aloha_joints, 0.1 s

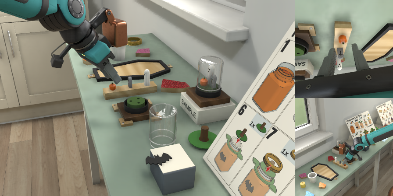R joints -3 -3 120 -17 34 29, 699 -1 62, 51 -13 -85, 25 97 0, 34. Camera 170 -530 392, 70 54 -47, 61 -79 0
[-0.055, -0.056, 2.086, -0.289, 0.598, 0.502, 0.31]

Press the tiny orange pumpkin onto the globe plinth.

[-0.055, -0.045, 2.116, -0.302, 0.558, 0.529, 0.31]
